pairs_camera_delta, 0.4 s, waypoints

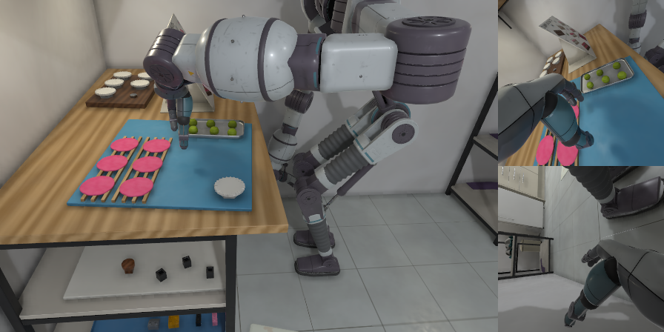R 366 69 1908, 83 -28 49, 42 89 -20, 119, tips 21 -14 152, 30 130 154, 6 130 155. L -177 -88 865, -4 84 54, 29 53 -80, 80, tips 22 -8 154, 34 -108 155, 9 -108 155. Base. Camera 1306, 3 -84 -54

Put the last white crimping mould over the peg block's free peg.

R: position x=+0 y=+0 z=+0 rotation rx=-0.1 ry=+0.0 rz=+0.1 thumb thumb_x=+0 thumb_y=+0 thumb_z=+0 index index_x=+0 index_y=+0 index_z=+0 middle middle_x=+0 middle_y=+0 middle_z=+0 | L: position x=+101 y=+74 z=-89 rotation rx=-0.3 ry=+2.7 rz=+1.1 grip=+1 thumb thumb_x=+0 thumb_y=+0 thumb_z=+0 index index_x=+0 index_y=+0 index_z=+0 middle middle_x=+0 middle_y=+0 middle_z=+0 | base forward=+0 left=+0 turn_left=+0.0
